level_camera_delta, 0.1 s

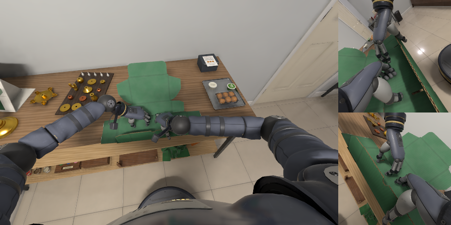R -35 629 340, -3 100 5, -57 -6 82, 96, tips 14 -12 123, 21 102 126, 4 106 125, -13 107 122, -28 104 102. L -154 644 372, 0 100 0, -97 0 -22, 51, tips 14 -14 125, 21 -80 125, 5 -80 125, -12 -81 122, -28 -83 109. Base. Head -10 55. Camera 1462, 0 82 57, 100 0 0

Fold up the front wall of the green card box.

R501519497495500497499t500500501i500504498m500499500r500500500l500500500 L498514498499500500498t501498500i500500500m499499501r500500500
